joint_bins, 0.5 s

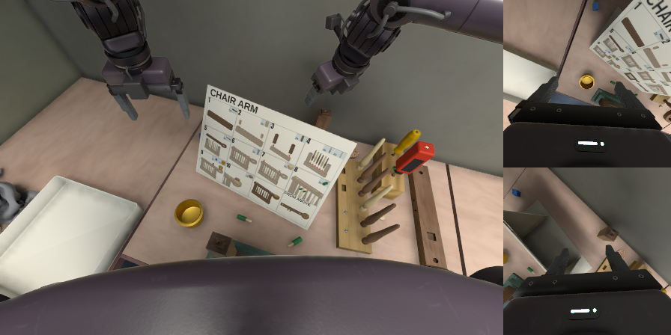R joints 116 47 -110 100 -70 5 117, 574 -209 299, 33 9 -94, 43 -90 6, 70. L joints 132 36 -123 102 -77 31 149, 489 192 333, 0 0 -100, 0 -100 0, 110. Torso joints 809. Base. Camera 125 -3 684, 51 -2 -86, -4 -100 0

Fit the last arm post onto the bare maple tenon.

97 125 123 103 148 93 173 162 128 128 128 128 128 128 128 255 128 128 128 128
